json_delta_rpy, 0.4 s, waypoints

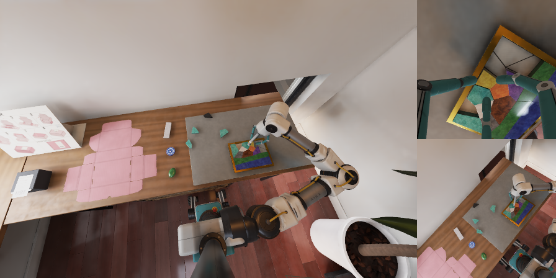R 459 -347 915, -5 12 -99, -100 1 5, 37, tips 0 -25 199, 22 13 199, -22 13 199. Base. Camera 175 -20 1725, 40 -6 -92, -17 -99 -1

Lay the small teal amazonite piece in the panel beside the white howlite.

{"arm": {"position": {"x": -39.1, "y": 87.0, "z": 5.6}, "rotation": {"roll": -6.1, "pitch": 9.7, "yaw": 0.1}, "grip": 0.29, "thumb": {"thumb_x": 0.0, "thumb_y": -6.0, "thumb_z": 0.0}, "index": {"index_x": 6.0, "index_y": 3.0, "index_z": 0.0}, "middle": {"middle_x": -6.0, "middle_y": 3.0, "middle_z": 0.0}}, "base": {"forward": 0.1, "left": -0.2, "turn_left": 0.0}}
